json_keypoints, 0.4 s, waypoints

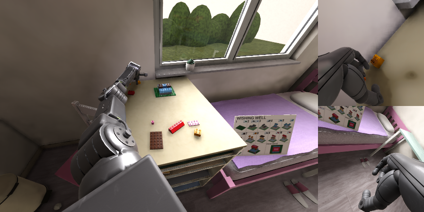R 420 -468 887, 0 0 -100, 99 14 0, 22, tips 14 15 90, 13 63 92, 5 37 62, -8 34 55, -18 33 50. L 406 818 868, -3 17 -99, -47 -87 -14, 22, tips 14 -15 90, 13 -63 92, 5 -37 62, -9 -33 55, -18 -33 50. Base. Head 55 41. Camera 100 70 1300, 43 62 -66, 82 -57 0
{"right": {"points": [420.4, -468.0, 1007.1, 399.3, -471.2, 887.1, 440.9, -465.3, 887.0], "thumb": [14.1, 15.5, 90.3], "index": [13.4, 63.5, 91.6], "middle": [5.3, 36.6, 61.9], "ring": [-8.3, 33.7, 55.5], "little": [-18.2, 32.7, 49.7]}, "left": {"points": [409.5, 798.2, 986.7, 395.9, 800.0, 865.6, 415.8, 837.0, 871.3], "thumb": [13.7, -15.1, 90.4], "index": [13.4, -63.4, 91.9], "middle": [5.2, -36.7, 62.0], "ring": [-8.7, -33.4, 55.3], "little": [-18.2, -32.8, 50.3]}, "base": [0.0, 0.0, 0.000], "head": [0.959, 0.720]}

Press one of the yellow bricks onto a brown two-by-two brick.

{"right": {"points": [420.7, -467.9, 1007.0, 399.5, -471.1, 887.1, 441.3, -465.2, 887.0], "thumb": [14.0, 15.4, 90.3], "index": [13.1, 63.5, 91.5], "middle": [5.4, 36.7, 61.4], "ring": [-8.4, 33.7, 55.0], "little": [-18.0, 32.7, 49.4]}, "left": {"points": [409.4, 798.3, 986.9, 393.8, 796.2, 865.2, 417.7, 840.9, 872.1], "thumb": [56.1, -77.1, 68.8], "index": [19.2, -119.1, 82.6], "middle": [3.8, -123.5, 91.1], "ring": [-14.8, -110.2, 92.2], "little": [-31.8, -79.3, 85.9]}}
